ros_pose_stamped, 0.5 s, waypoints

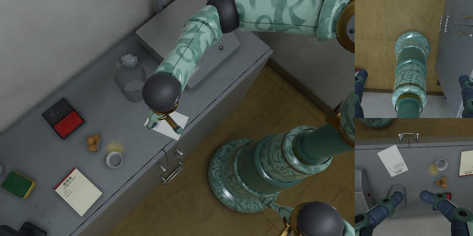R 349 -351 414, 6 -7 -100, 100 3 5, 16, tips 0 -16 96, 0 11 96. L 303 -5 387, 0 0 -100, 0 -100 0, 83, tips 0 50 96, 0 -49 97. Camera 447 -188 1015, -21 -22 -95, -72 69 0
right_pose: {position: {x: 0.3489, y: -0.3506, z: 0.4144}, orientation: {x: 0.695, y: 0.718, z: -0.007, w: 0.045}}
right_gripper: {position: 0.0157}
right_thumb: {thumb_x: 0.0000, thumb_y: -0.0157, thumb_z: 0.0956}
right_index: {index_x: 0.0000, index_y: 0.0108, index_z: 0.0955}
left_pose: {position: {x: 0.3033, y: -0.0053, z: 0.3866}, orientation: {x: -1.000, y: 0.000, z: 0.001, w: 0.001}}
left_gripper: {position: 0.0832}
left_thumb: {thumb_x: 0.0000, thumb_y: 0.0497, thumb_z: 0.0964}
left_index: {index_x: 0.0000, index_y: -0.0494, index_z: 0.0967}

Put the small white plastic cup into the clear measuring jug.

right_pose: {position: {x: 0.4081, y: -0.3795, z: 0.4359}, orientation: {x: 0.893, y: 0.445, z: 0.011, w: 0.066}}
right_gripper: {position: 0.0199}
right_thumb: {thumb_x: 0.0000, thumb_y: -0.0157, thumb_z: 0.0966}
right_index: {index_x: 0.0000, index_y: 0.0148, index_z: 0.0965}
left_pose: {position: {x: 0.3032, y: -0.0055, z: 0.3863}, orientation: {x: -1.000, y: 0.000, z: 0.001, w: 0.001}}
